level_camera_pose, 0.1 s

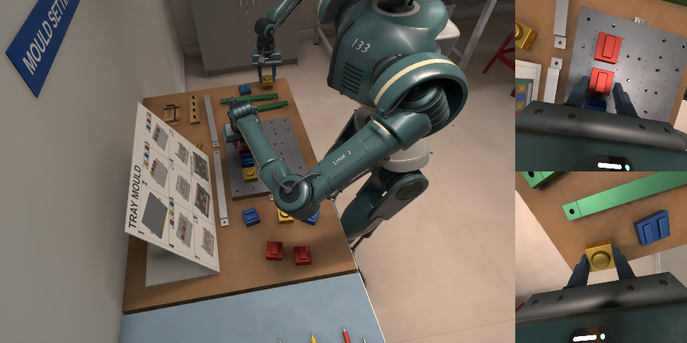R -9 792 1165, 0 100 0, -100 0 -4, 42. L -91 773 786, -6 92 40, 99 0 16, 46. Base. Camera 832, -5 76 65, 100 6 0
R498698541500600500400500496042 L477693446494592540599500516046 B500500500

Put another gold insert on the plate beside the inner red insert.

R497692532500600500400500495032 L478688438493594533598500519046
